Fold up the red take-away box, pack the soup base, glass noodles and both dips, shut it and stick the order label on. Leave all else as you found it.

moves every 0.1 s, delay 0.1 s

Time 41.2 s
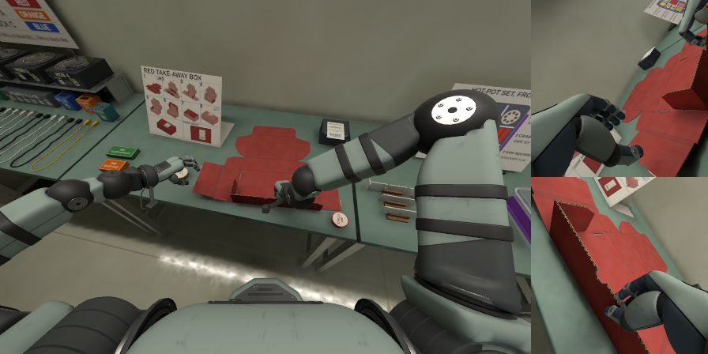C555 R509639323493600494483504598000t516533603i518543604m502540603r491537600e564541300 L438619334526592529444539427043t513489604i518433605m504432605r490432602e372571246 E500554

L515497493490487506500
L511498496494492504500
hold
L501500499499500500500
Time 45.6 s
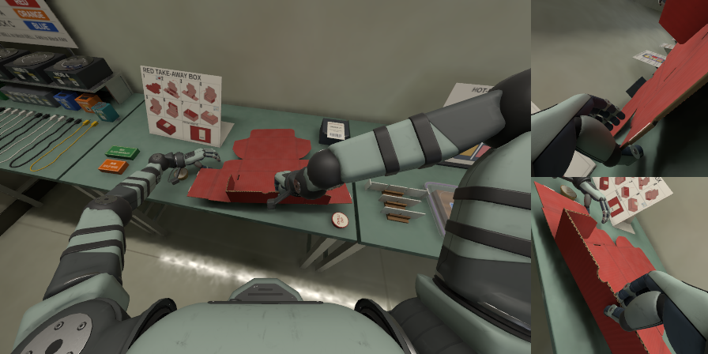C555 R510622318495600493471505595000t516534603i517544604m504540603r491536600e571529289 L444646370564575515433564463043t513489604i518433605m504432605r490432602e405599291 E500554

hold
R501499498 L501498498
R501499499 L501497497
hold
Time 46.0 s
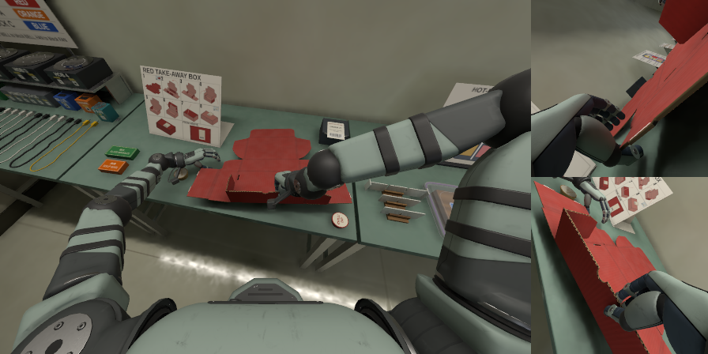C555 R510622318495600493471505595000t516534603i517544604m502539603r490536600e571529289 L444646370564575515433564463043t513489604i518433605m504432605r490432602e405599291 E500554

hold
R501500499
Lt499501500
R501500499500500501500
R501500499500498503500
R502500499500496505500
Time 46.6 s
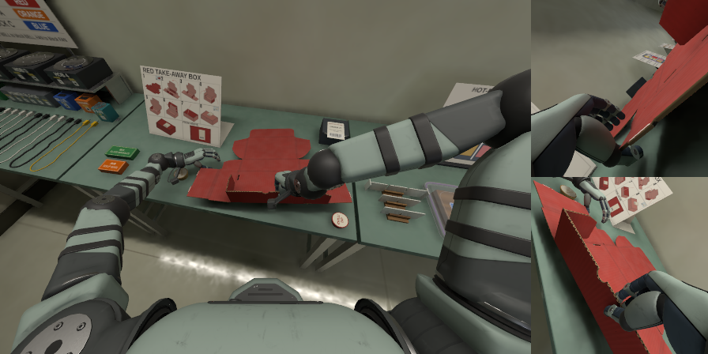C555 R510622318495600493471505595000t516534603i517544604m502539603r490536600e572529289 L444645369564575515433564463044t513489604i518433605m504432605r490432602e404598290 E500554

R502500499500495506500
R502499499500495506500
Rt502533479i499478487m502493496r500501501
hold
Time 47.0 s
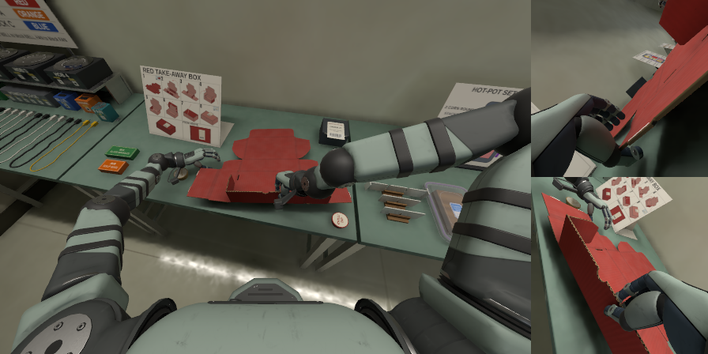C555 R510622318488599493464503593000t516534603i517544605m502539603r490535600e579532288 L444645369564575515433564463044t512489604i518433605m504432605r490432602e404598290 E500554

R499500498500499501500
hold
hold
R502499499 L506500502494498499500
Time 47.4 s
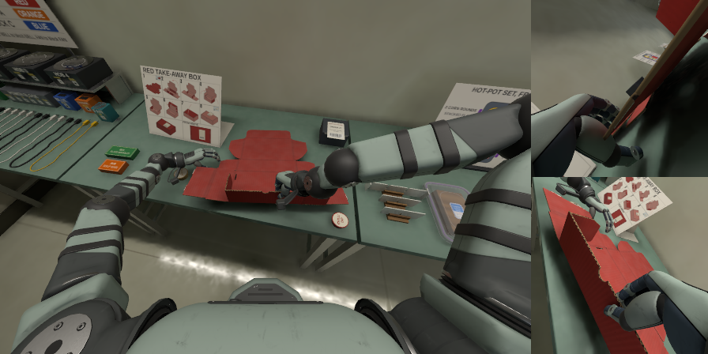C555 R510622318486599492463502593000t516534603i517544605m504540603r490536601e581533288 L444645369564575515433564463044t512489604i518433605m504432605r490432602e405598290 E500554

L510501506488497498500
L512501508485496497500
L513502507484496498500
R500497499 L513502507484496498500
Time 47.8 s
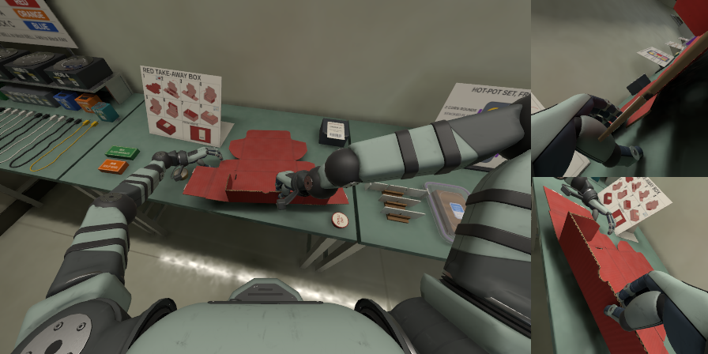C555 R510622318486599492463502593000t516534603i517544605m504540603r490536601e581533288 L447646372566575507436560452044t512489604i518433605m504432605r490432602e408599293 E500554

R500495499 L512501507485496498500
R500494499 L513501504489496498500
R501495499 L514500501494498499500
L514500498t501500500
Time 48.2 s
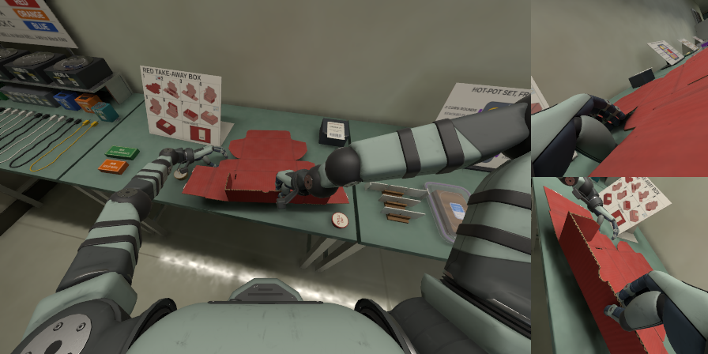C555 R509620318486599492463502593000t516534603i517544605m504540603r490536601e581533287 L452647375568573495441550437044t512489604i518433605m504432605r490432602e415599296 E500554

L513499498
R500499499 L508499498
hold
hold
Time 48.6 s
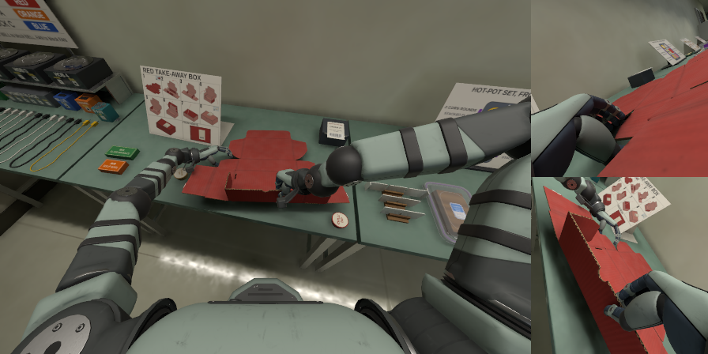C555 R510620318486599492463502593000t516534603i517544605m504540603r490536601e581532287 L456647375568573493441549436044t513489604i518433605m504432605r490432602e415599297 E500554

Lt499500500
R501502498
R501515498 L501498498
R501530499 L502498498
R500536500
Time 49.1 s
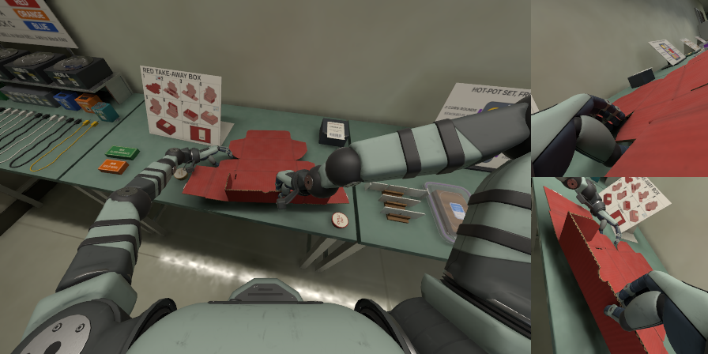C555 R510622318486599493463502593000t516534603i517544604m504540603r490536601e581534288 L456647375568573493441549436043t513489604i518433605m504432605r490432602e415599297 E500554

R500535499 L502498498
R501528498
R501521498t501532480i499477486e498521510 L502498498
R501515499e499516507 L502498498
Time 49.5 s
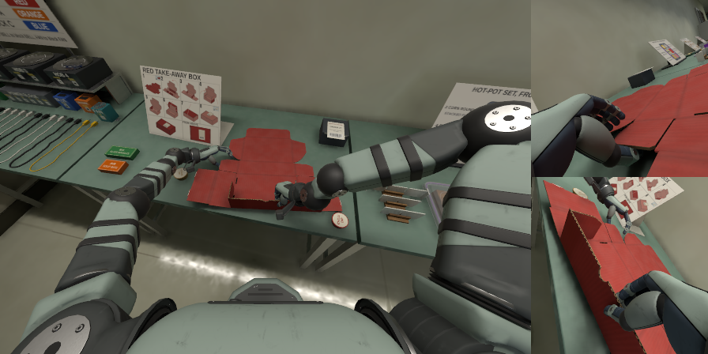C555 R510636318486599492463502593000t516534603i517544604m504540604r490536601e579543295 L457647374568573494441549436044t512489604i518433605m504432605r490432602e414598296 E500554

R501512499e499512505 Lt501500500
R502509498499500499500e499509504
Rt502534478i499481489
hold
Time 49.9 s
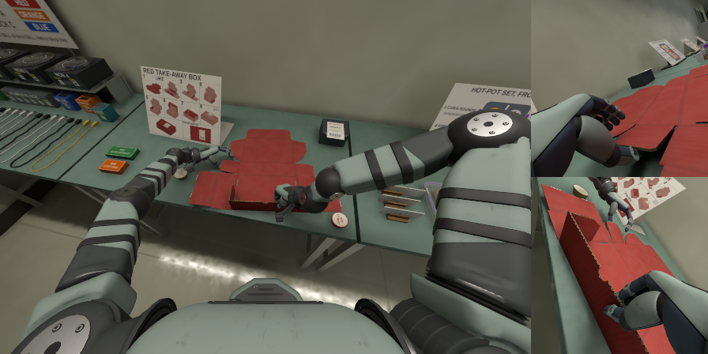C555 R509639319486599493463501593000t517534603i517544604m504539603r490536601e579547297 L457647375568573494441549436044t512489604i518433605m504432605r490432602e415598297 E500554

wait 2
Lt502500500
hold
L500499500t502499500
hold
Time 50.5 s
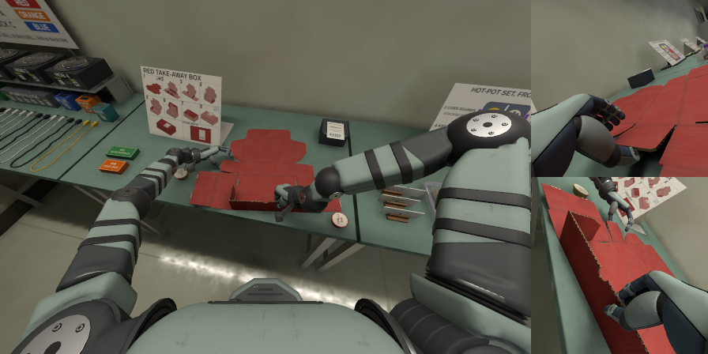C555 R509640319486599493463501593000t517534603i517544604m504539603r490536601e579547297 L457647375568573494441549436044t512490604i518433605m504432605r490432602e415599297 E500554

L501500500
hold
hold
hold
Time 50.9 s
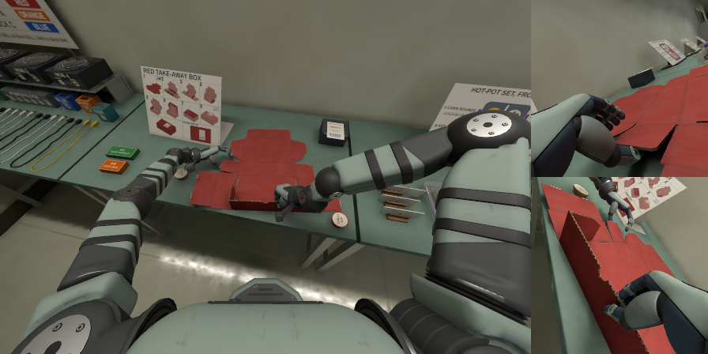C555 R509640319486599493463501593000t517534603i517544604m504539603r490536601e579547297 L457647375568573494441549436044t513490604i518433605m504432605r490432602e416599297 E500554

L503492499503500502500
L507485499507500503500t500498501
L512478498509500506500
L519476498509500508500
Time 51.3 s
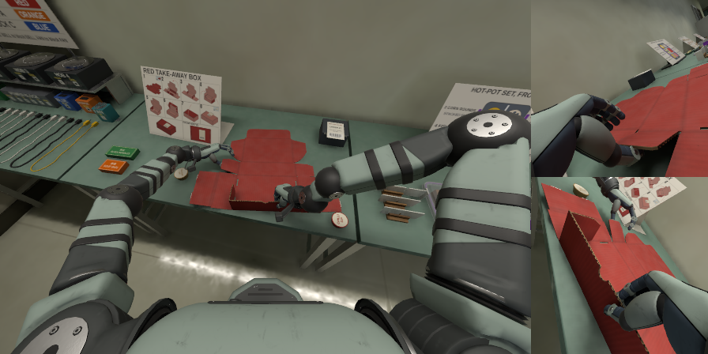C555 R509640319486599493463501593000t517534603i517544604m504539603r490536601e579547297 L459644375566575498440551439044t513490605i518433605m504432605r490432602e412595297 E500554

L529476497509501510500t500498500
L537480496510501512500
L543489496510502513500t500498499e505474506
L545501496509502513500e515484510
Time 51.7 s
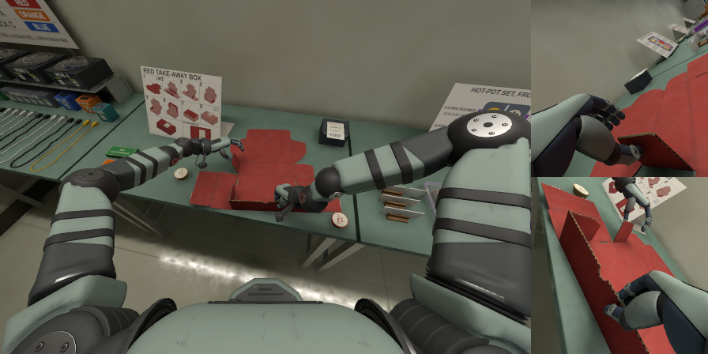C555 R510640319486599493463501593000t517534603i517544604m504539603r490536601e579547297 L469636375555583508432550446044t513489605i518433605m504432605r490432602e407580297 E500554

L542514497505503513500
L535522498502503513500t500498500
L527526499501503511500
L518525499500503509500
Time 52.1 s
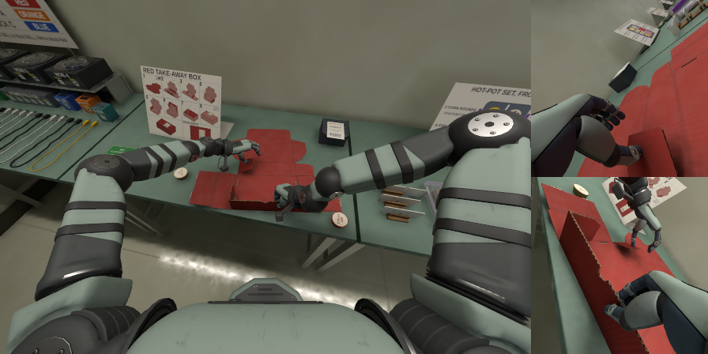C555 R509639319486599493463501593000t517534603i517544604m504539603r490536601e579547297 L486641373537592513421539453043t512488604i518433605m504432605r490432602e415575302 E500554

L508516499500502506500
L502505499t501500500
R501509498
Lt501502500
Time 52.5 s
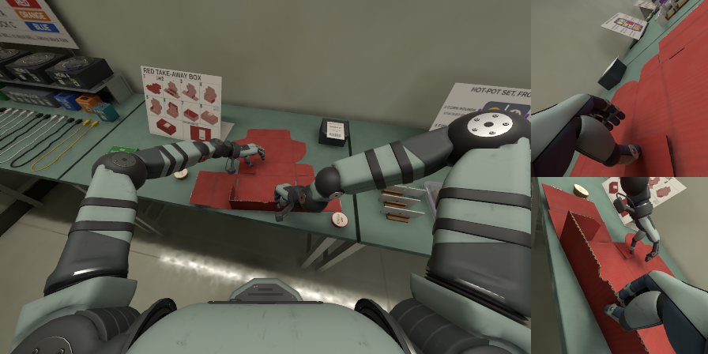C555 R509639320486599493463501593000t517534603i517544604m504540603r490536601e579547298 L489646374531594513417533455041t512487604i518433605m504432605r490432602e422576305 E500554

hold
Lt501503500
hold
Lt502503501
Lt502504501
hold
L500505499
L498502499499499498500
L489488499499498493500t502504500
L477471500499496487500t502505500
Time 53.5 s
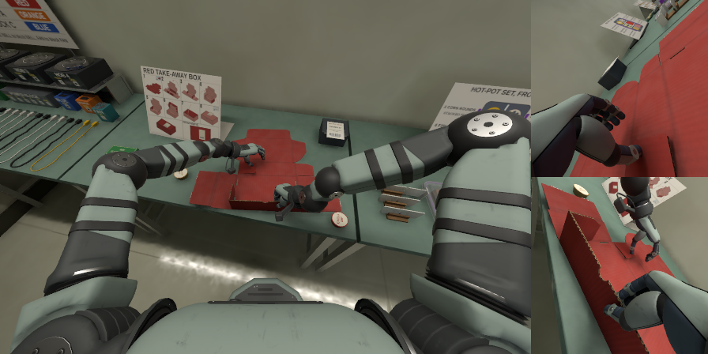C555 R509639319486599493463501593000t517534603i517544604m504540603r490536601e579547298 L489646374531594513417533455042t512488604i518433605m504432605r490432602e421576305 E500554

L463465502498496484500t501503500
L456472501496497485500t499500500
L451480502493497487500t499498500
L452484502492497490500t499497500
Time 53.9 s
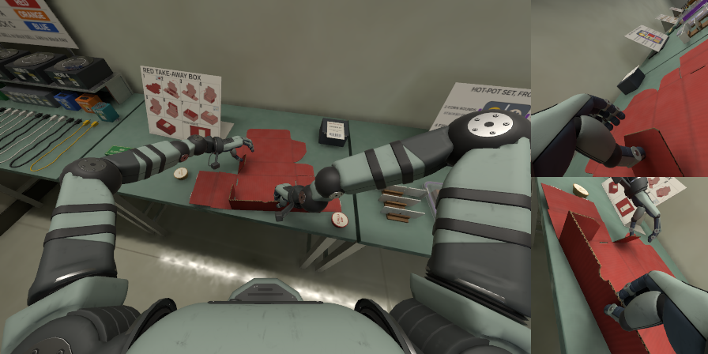C555 R509639319486599493463501593000t517535603i517544604m504540603r490536601e579547297 L476634374548587512427547450047t514492605i518433605m504432605r490432602e409575299 E500554

L460483493498495499500t499498500
R501507497 L469480482504491508500e466472474
R501503496 L475478475507489513500e465466467
R501498497 L478480472506488514500e471470467
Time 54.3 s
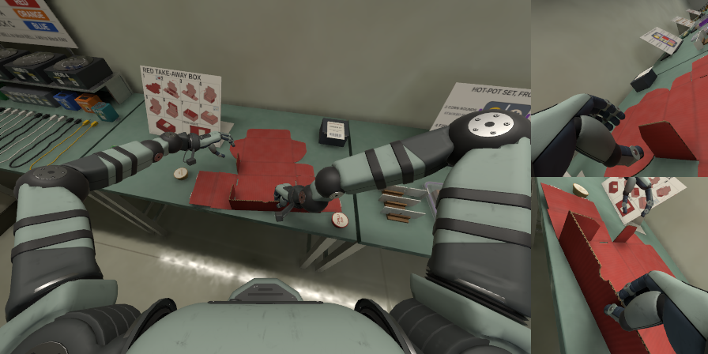C555 R509639319486599493463501593000t517535603i517544604m504539603r490536601e579546297 L461627372552585511433548443044t513490605i518433605m504432605r490432602e397570290 E500554

R500498502 L483483470502487514500e476474467
R499498507 L488487467498486513500
R499498509 L495491465495486511500
R499499507 L501495465492485509500
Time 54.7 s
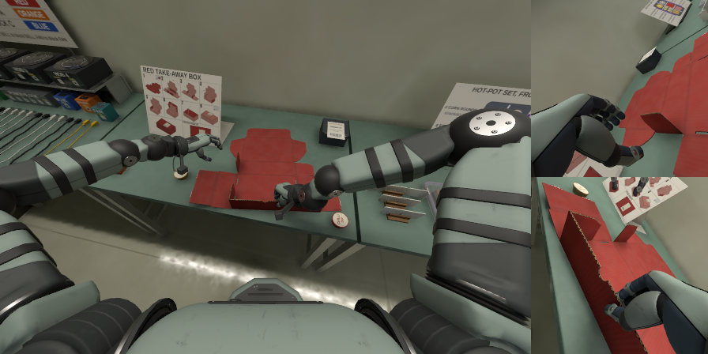C555 R510639319487599492463502593000t517535603i517545604m504540604r490536601e579546297 L452620361531592524436539433044t513489605i518433605m504432605r490432602e386559275 E500554

R500500505 L504497465490485507500
R500501501 L504498466489485507500
R501501499 L504499467489485507500
L505499467489484506500
